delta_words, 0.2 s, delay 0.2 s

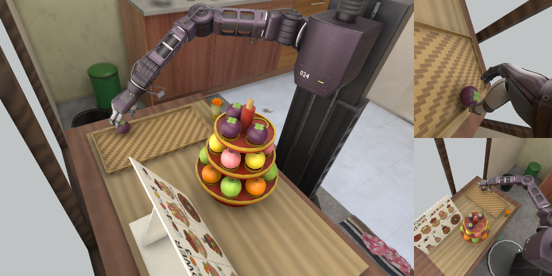R -260 575 710, -29 94 19, -56 0 -83, 58, tips 12 4 105, 20 75 105, 6 75 105, -9 33 55, -18 33 50. Base. Camera 659, 4 67 74, 100 -6 0

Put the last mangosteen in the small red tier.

R left 13 down 41 away 8 close 1t500501500i500500500r500500499l500500500
